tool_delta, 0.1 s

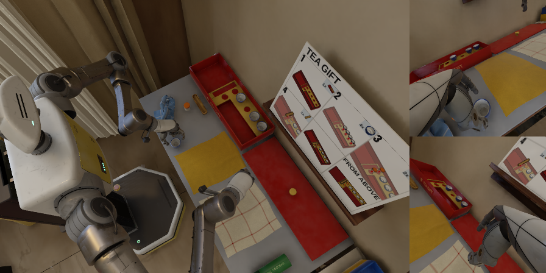R 77 986 227, 11 98 13, 64 -17 75, 35, tips 13 16 134, 16 86 136, 7 47 80, -11 43 71. L -209 1109 458, 11 97 -23, -91 0 -41, 39, tips 12 -12 134, 16 -89 135, 7 -47 80, -11 -43 71. Base. Camera 1169, -6 92 39, 100 6 0

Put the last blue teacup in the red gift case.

R500500500500500500501t501500500i500500500m500501499r500500500 L496499510500500500501t500500500i500500500m500500500r500500499 B500500500
